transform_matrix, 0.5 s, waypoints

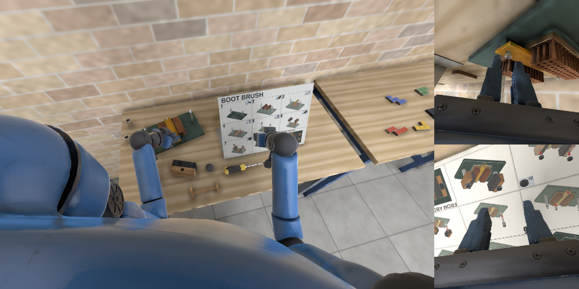R 541 -47 148, 60 22 -77, -34 94 0, 48. L 478 347 63, 65 -16 -75, 27 96 3, 18. Base. Head 17 59. Camera 95 20 769, 49 15 -86, 29 -96 0
right matrix: -0.723 -0.339 0.602 0.541 -0.258 0.941 0.220 -0.047 -0.641 0.004 -0.768 0.148; gripper: 0.048
left matrix: -0.714 0.273 0.645 0.478 0.223 0.962 -0.160 0.347 -0.664 0.030 -0.747 0.063; gripper: 0.018
base: 0.000 0.000 0.000
head: 0.292 1.036

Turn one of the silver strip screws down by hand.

left matrix: -0.813 -0.047 0.581 0.478 -0.160 0.976 -0.145 0.357 -0.560 -0.211 -0.801 0.090
